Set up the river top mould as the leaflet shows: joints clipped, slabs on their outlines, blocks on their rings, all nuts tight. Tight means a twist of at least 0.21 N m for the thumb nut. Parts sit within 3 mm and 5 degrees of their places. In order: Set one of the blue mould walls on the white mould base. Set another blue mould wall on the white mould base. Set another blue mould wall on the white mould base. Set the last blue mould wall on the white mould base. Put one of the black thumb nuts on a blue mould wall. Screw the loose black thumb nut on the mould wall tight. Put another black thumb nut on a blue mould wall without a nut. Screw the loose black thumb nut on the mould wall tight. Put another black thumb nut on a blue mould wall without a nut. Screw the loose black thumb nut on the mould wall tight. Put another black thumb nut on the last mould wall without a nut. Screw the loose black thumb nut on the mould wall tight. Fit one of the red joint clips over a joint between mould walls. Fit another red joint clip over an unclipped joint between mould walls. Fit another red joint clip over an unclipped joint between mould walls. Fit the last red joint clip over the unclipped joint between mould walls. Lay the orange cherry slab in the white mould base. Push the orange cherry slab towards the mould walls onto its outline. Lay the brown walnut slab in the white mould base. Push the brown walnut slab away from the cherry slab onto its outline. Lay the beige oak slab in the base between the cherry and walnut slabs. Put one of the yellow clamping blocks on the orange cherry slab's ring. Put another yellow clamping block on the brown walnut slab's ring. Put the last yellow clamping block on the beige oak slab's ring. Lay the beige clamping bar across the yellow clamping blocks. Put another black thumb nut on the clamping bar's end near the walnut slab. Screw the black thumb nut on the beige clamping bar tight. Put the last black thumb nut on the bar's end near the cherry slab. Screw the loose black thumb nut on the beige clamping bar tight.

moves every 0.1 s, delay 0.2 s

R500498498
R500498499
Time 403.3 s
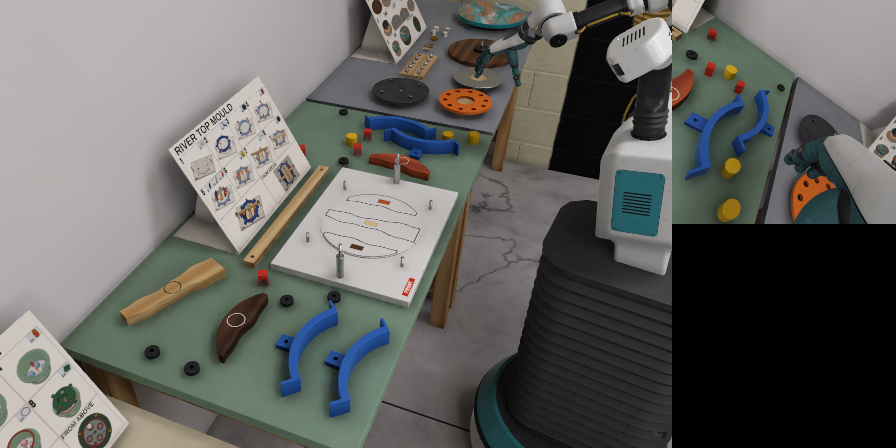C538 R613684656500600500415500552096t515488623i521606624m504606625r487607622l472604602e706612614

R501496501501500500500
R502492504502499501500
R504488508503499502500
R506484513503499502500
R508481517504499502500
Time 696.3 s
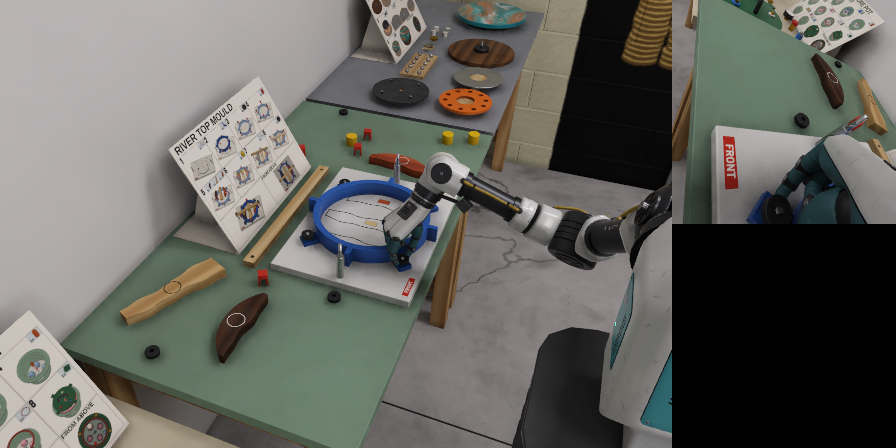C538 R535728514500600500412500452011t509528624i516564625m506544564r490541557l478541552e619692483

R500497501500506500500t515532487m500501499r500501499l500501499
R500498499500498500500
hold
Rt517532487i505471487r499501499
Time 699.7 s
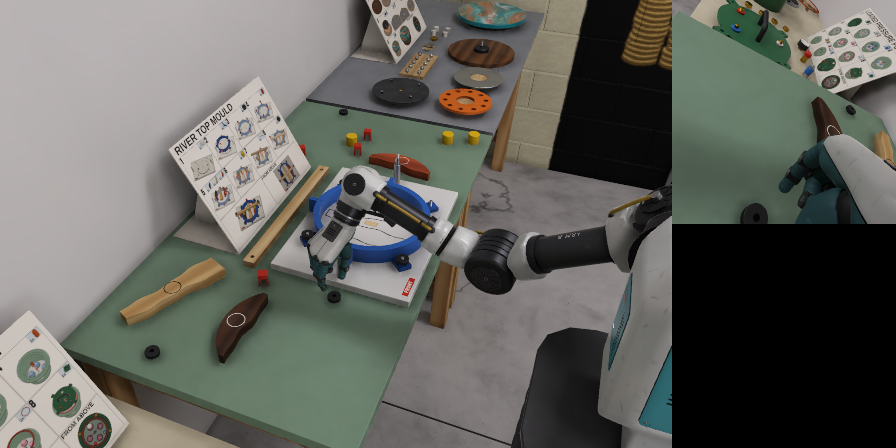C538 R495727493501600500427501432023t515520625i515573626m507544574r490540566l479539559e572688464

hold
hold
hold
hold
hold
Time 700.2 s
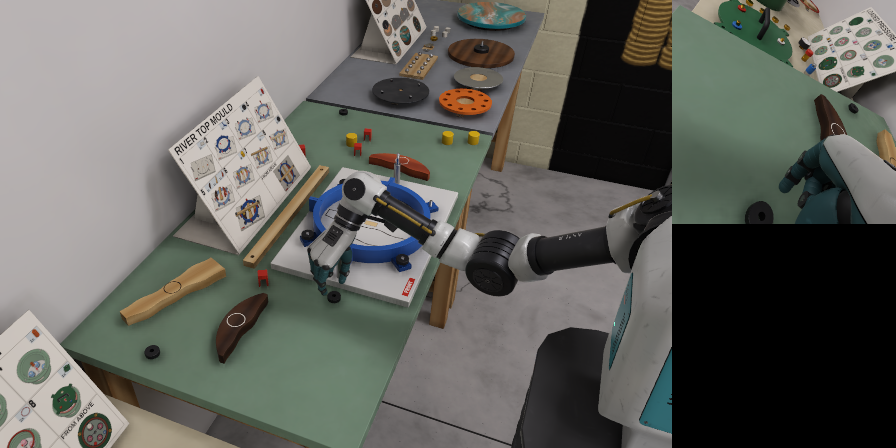C538 R495728493500600500427500432023t515520625i515573626m507544574r490540566l479539559e573688463

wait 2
R501499499
R501501499
R501503499
R501504499
R501504499
R501504499
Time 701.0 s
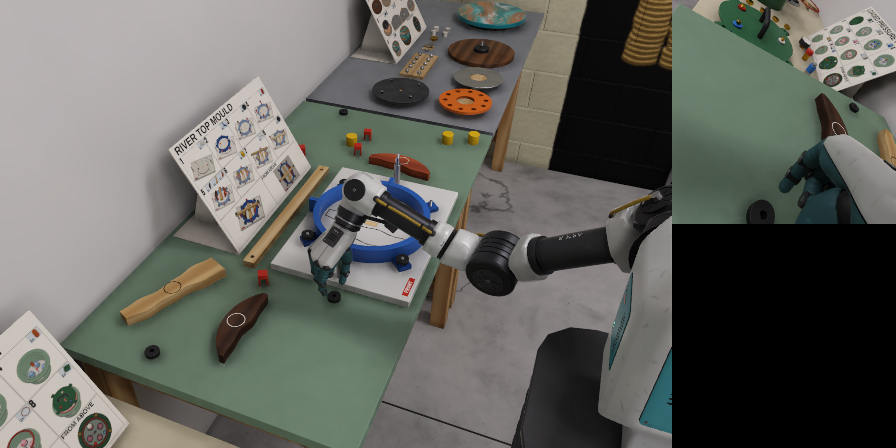C538 R496729493500600500427500431023t515520625i515573626m507544574r490540566l479539559e573688463

R501504499
R501504499
R501504499
R501504499
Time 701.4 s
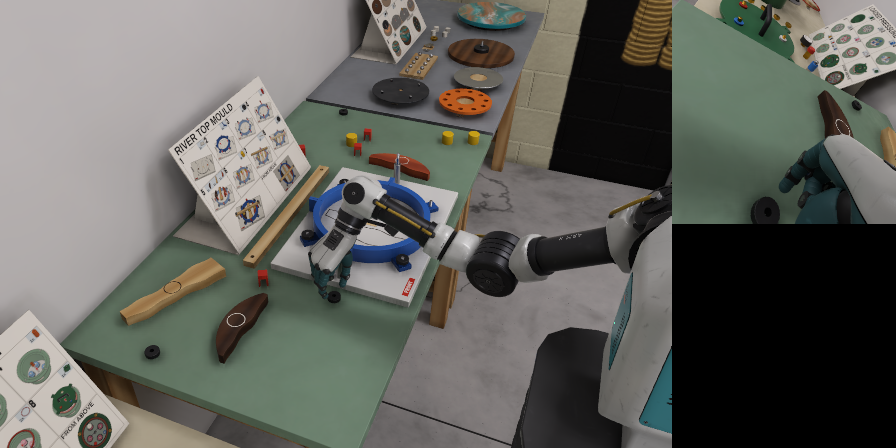C538 R496732494500600500427500432023t515520625i515573626m507544574r490540566l479539559e573689463

R501504498
R500504498
R500504499
R501504499
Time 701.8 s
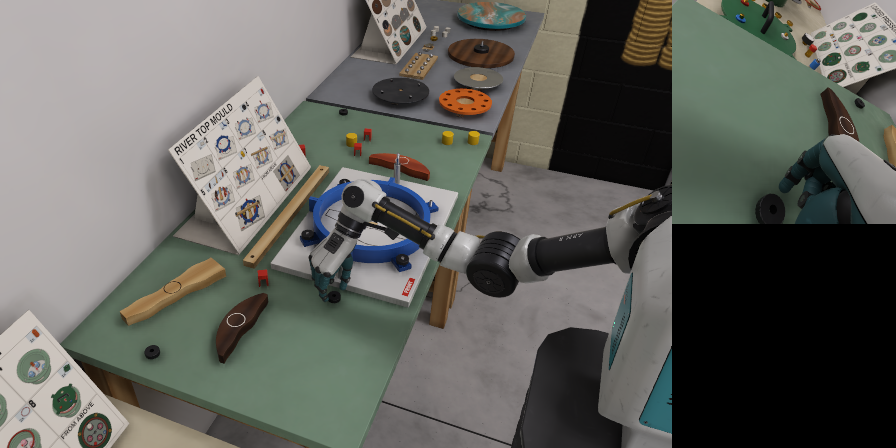C538 R496734493500600500427500432023t515520625i515573626m507544574r490540566l479539559e573689463

R501503499
hold
hold
Rt499500499
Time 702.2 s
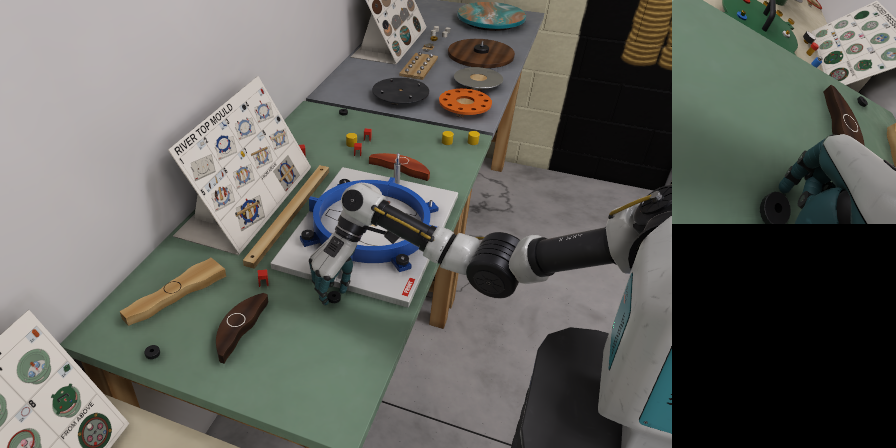C538 R496736494500600500427500431023t516521625i515573626m507544574r490540566l479539559e573689463

hold
Rt500506500i500495500
Rt500504500
Rt500504500i500494500
Rt500504500i500494500
Rt500504500i500494500
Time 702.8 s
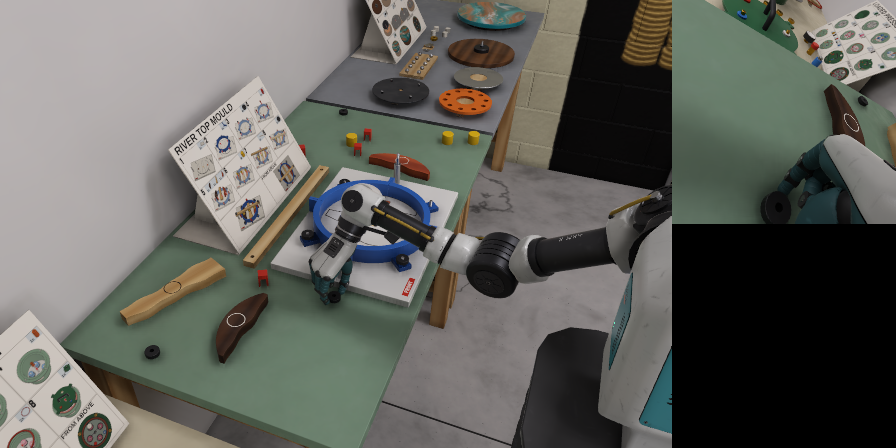C538 R496736494500600500427500432016t515525624i515568626m507544574r490540566l479539559e573689463

Rt500501500i500498500
Rt500506499i501493498m500500499r500500499
Rt501511497i502488496m500500497r500500497l500500498
R501496499t501514496i502486495l501500497
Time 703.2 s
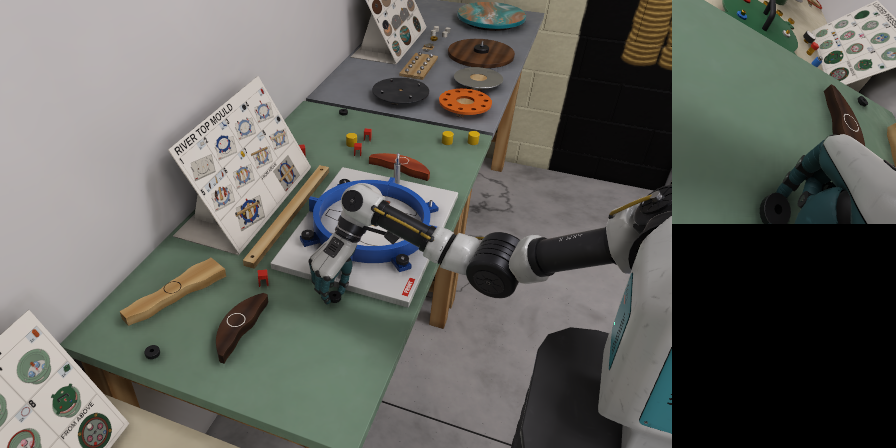C538 R496736494500600500427500431014t515526625i515565626m507544573r490540565l479539559e573689463

R501484499t501514496m500500497r500500497
R501470499t501516496i502486496m500500497r500500497l501501497
R500454498m500500497
R501444499500501500500m500500497r500500497l500500498
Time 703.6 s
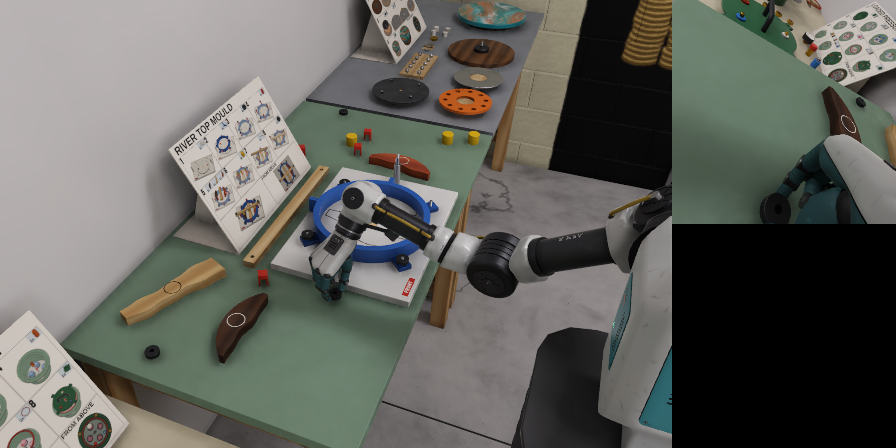C538 R496731494500600500427500432012t516527624i515564625m507544570r491540562l479539556e573689463

R503438502500503500500i502485496m500500497r500500497l500500498
R508442508500507500500
R518454521500515500500t500514496m500500497r499501498l500501498
R529469534500524499500
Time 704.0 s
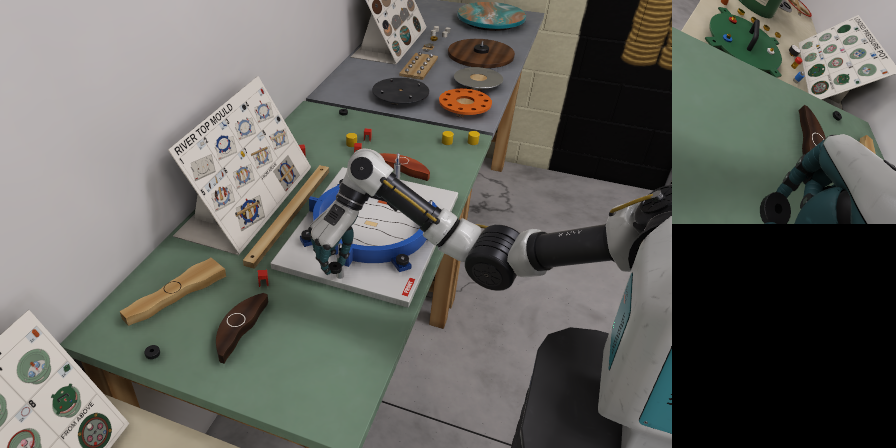C538 R498707496499600501423500436012t516527624i515565626m507544566r491540558l479540553e573686467

R537486543499531499500
R539494546499534500500m500501498r500501499l500501499
R540498546500535500500
R539498545500535500500
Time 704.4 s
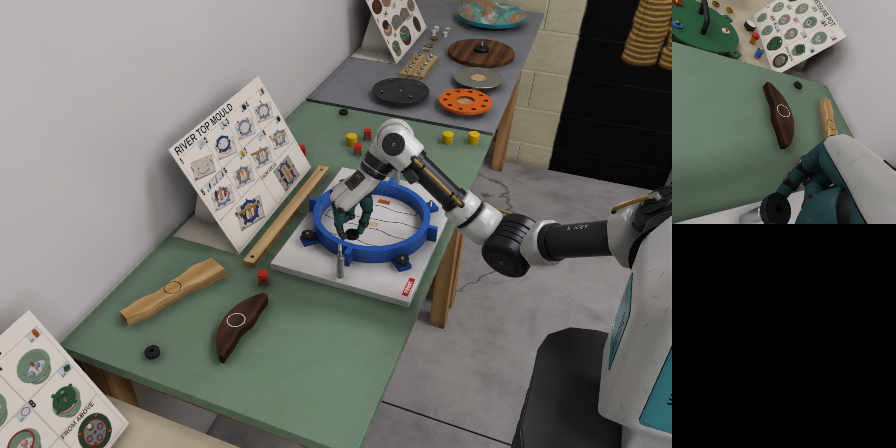C538 R510702511500600500405500468012t515527624i515565626m507544564r490541557l479541552e588688477

R538499545500534500500r500501499
R538499545500534500500
R539498546500534499500
R539498546500535499500
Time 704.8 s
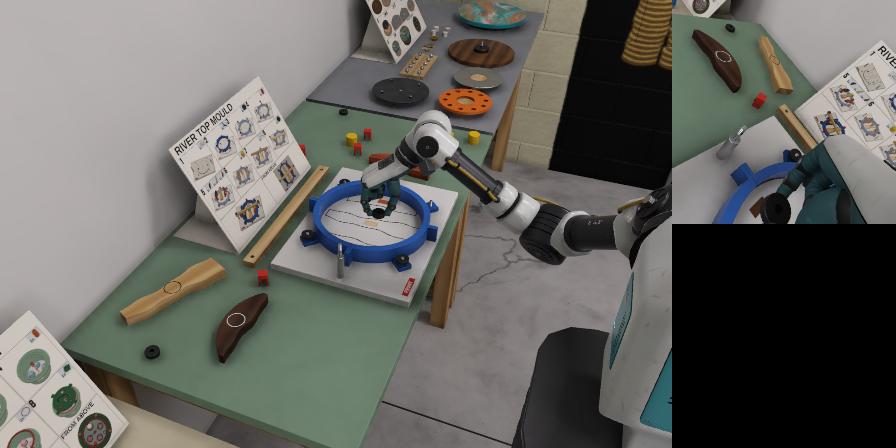C538 R527702531500600500402500520013t515527624i515565626m507545563r490542556l478541551e608687486

R539499546501534500500
R539499545501534500500
R539498545501534500500
R539499546500535499500
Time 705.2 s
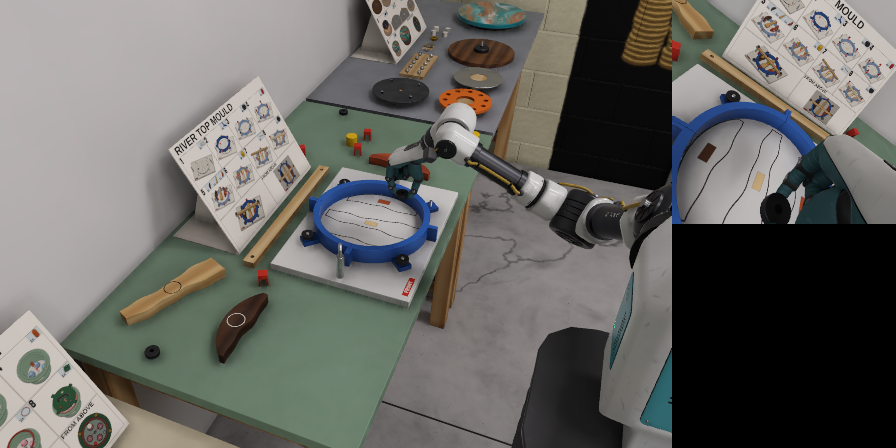C538 R540702547500600500418500557013t515527624i515565626m507545562r490542556l478541551e622682491

R538505545500534499500
R534514540500531500500
R525530529501523500500
R516543516501514499500
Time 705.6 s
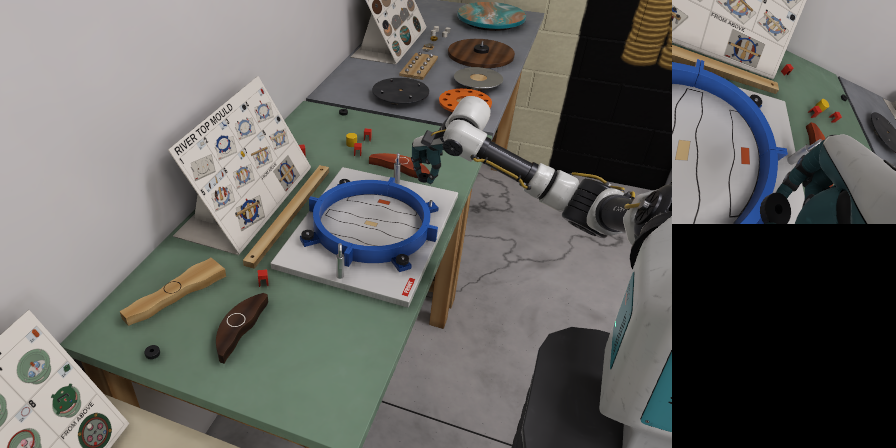C538 R555704565500600500451500587013t515527624i515565626m507545562r490542556l478541551e626679493

R507544505
R502535500
R500518498
R500507498500500500500
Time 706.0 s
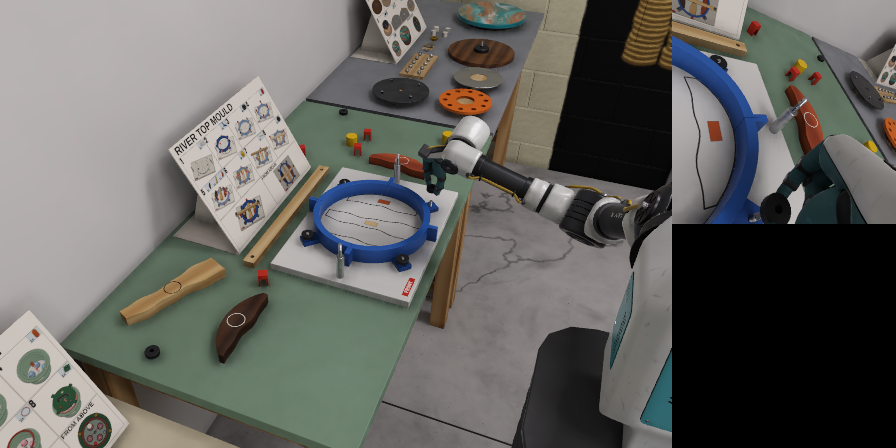C538 R559720570501600500463500593013t515527624i515565626m507545562r490542556l478541551e624684490

R500499498
hold
hold
hold
hold
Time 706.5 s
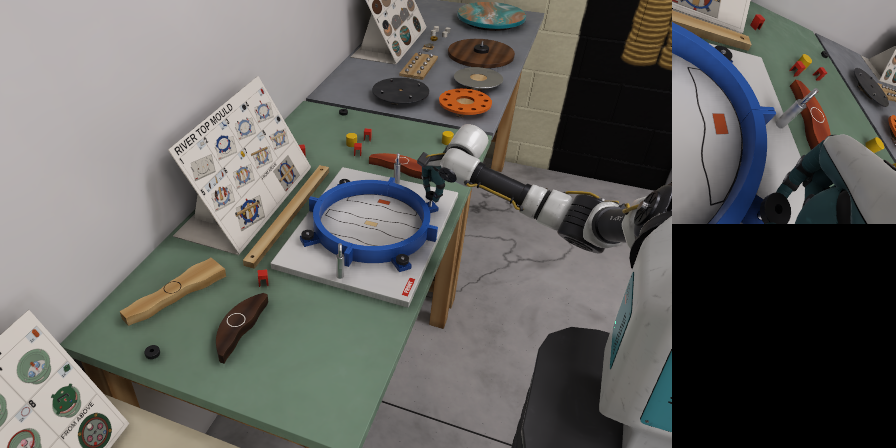C538 R559722570501600500463500593013t515527624i515565626m507545562r490542556l478541551e623685489

R501500500
R501502500
R501504500
R500504499
R500504499
R501504499
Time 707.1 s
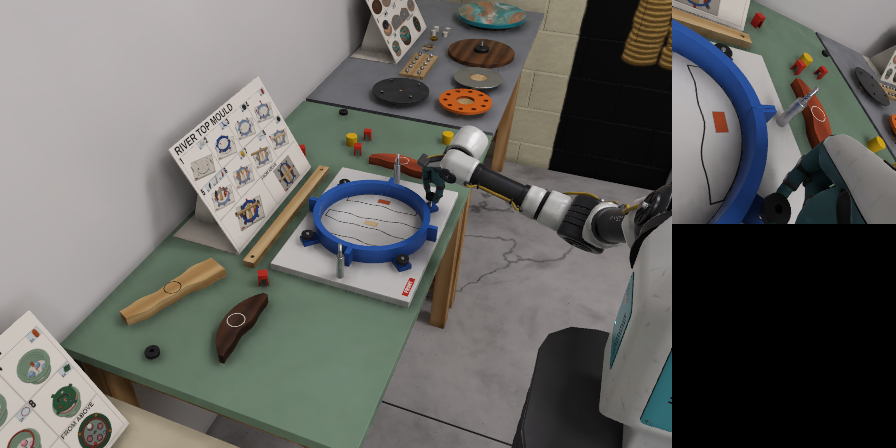C538 R559724571501600500463500593013t515527624i515565626m507545562r490542556l478541551e623686488

R501505499
R501505498
R500503498
hold
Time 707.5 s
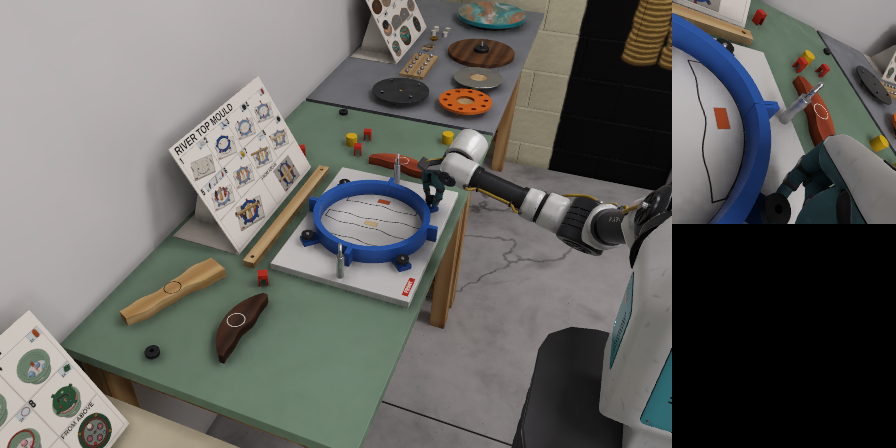C538 R559726571501600500463500593013t515527624i515565626m507545562r490542556l478541551e622687488

hold
Rt501509498i501491498m500500501r500500501l500500501
Rt500498500i500502500m500500502r500499502
Rt499495500i501505500m500500503l500499502
Rt494496500i505503500r500500502
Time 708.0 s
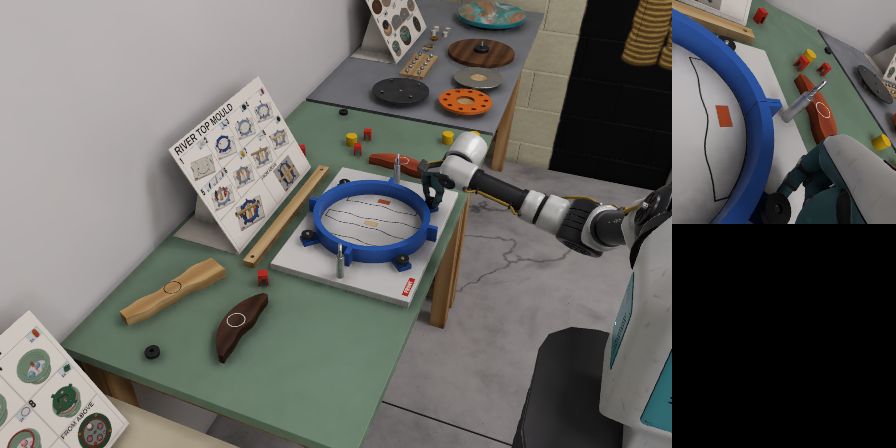C538 R559727571500600500463500593014t515526624i515566626m507545563r490542557l478541552e622687488

Rt488500500i511499500m500500502r500500502l501499502
Rt485506500i515494500m500500502r500500502
Rt487508500i512493500l501500502
Rt496509500i505492499m500500502r500500501
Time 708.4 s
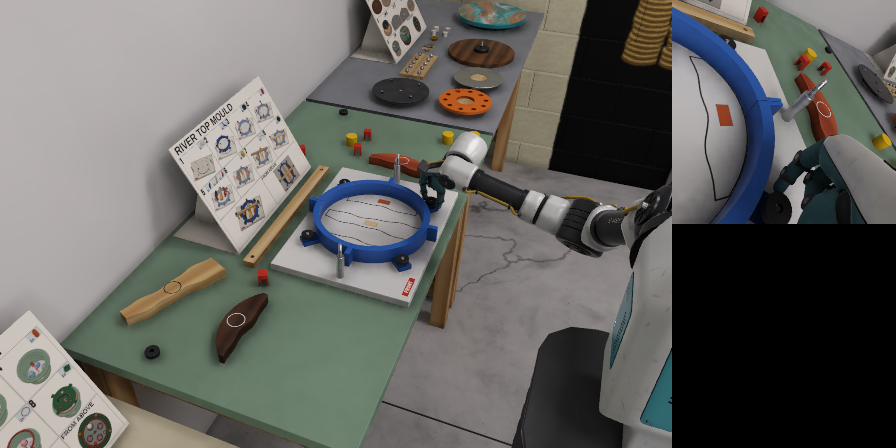C538 R559727571501600500463500593014t501526624i529565626m507545567r490541560l479540554e622687488

Rt505511499i497489498r500500501
Rt510513499i493487497
Rt511508499i493490497r500500501
Rl500500501
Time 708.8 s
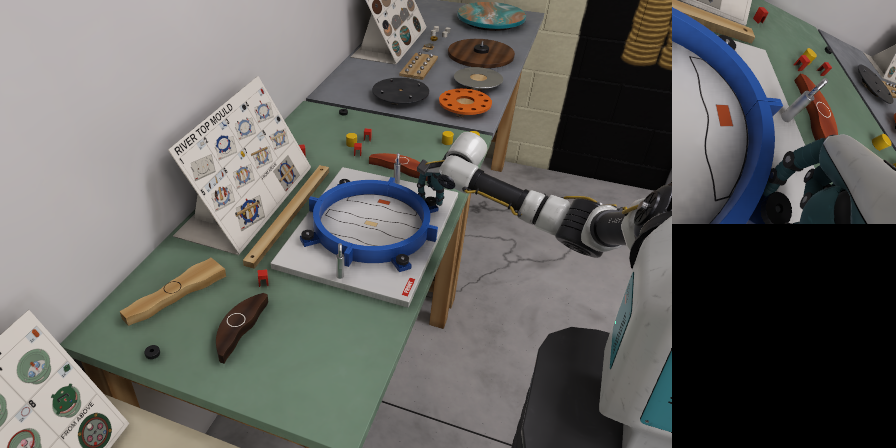C538 R559727571501600500463500593002t501534624i530558626m507545568r490541561l479540555e622687488

Rt511507499i494491497
Rt511507498i493491496m500500501
Rt512508498i492491496
Rt512509497i492491496
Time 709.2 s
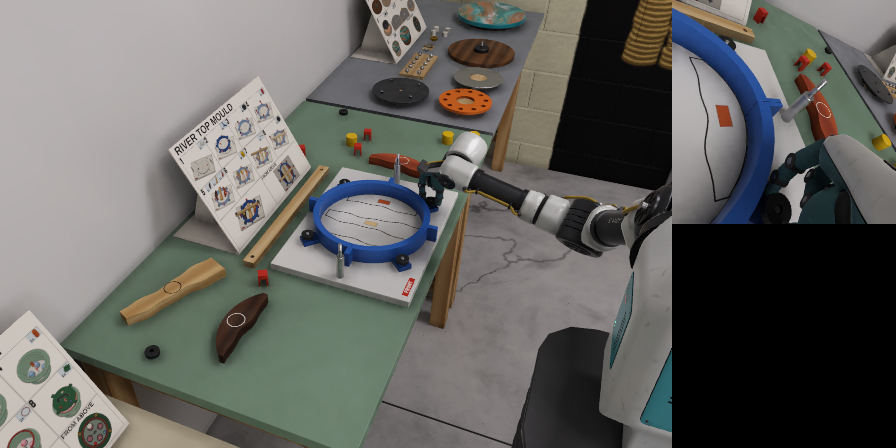C538 R559727571500600500463500593006t504531624i527561626m507545568r490541562l479540556e622687488

Rt512511497i493489496
Rt511512496i495488496
Rt509513496r500500501
Rt504500500i497501500
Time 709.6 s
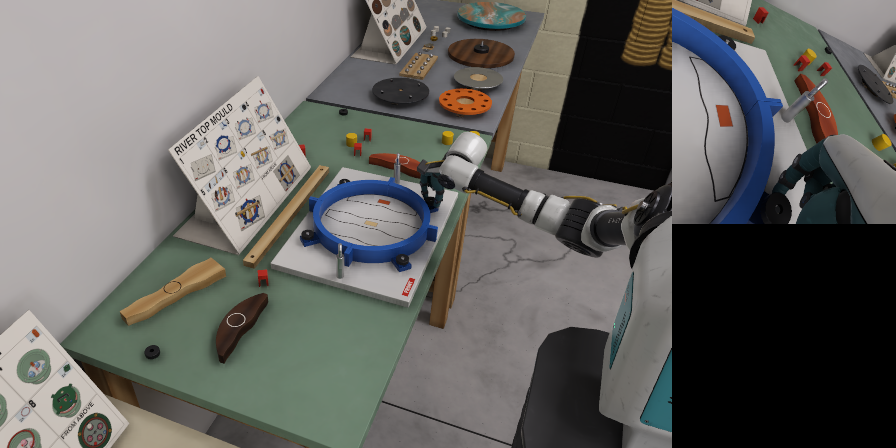C538 R559727571501600500463500593012t514527625i517564626m507545569r490541562l479540556e622687488

Rt502497500i498504500
Rt502496500i499505500
Rt498497499i502503499
Rt491499500i509500500
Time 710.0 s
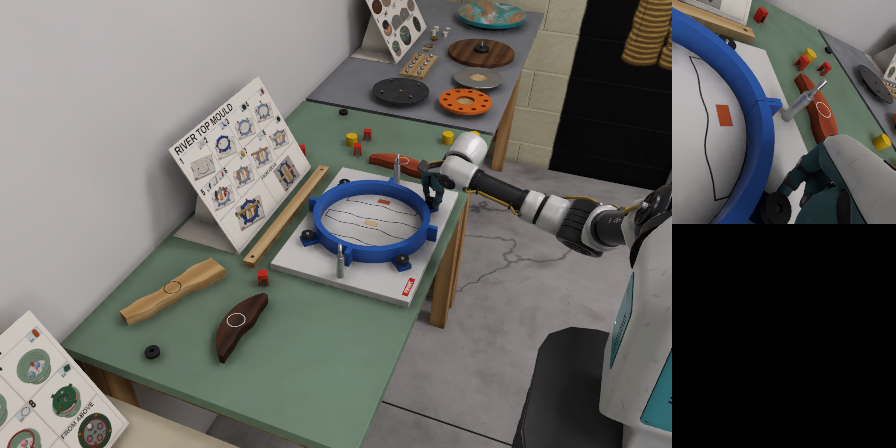C538 R559727571501600500463500593017t516524625i515568626m507545569r490541563l479540556e622687488

Rt484504500i514496500
Rt484508500i515493500
Rt491509499i509492499
Rt501511499i500490498
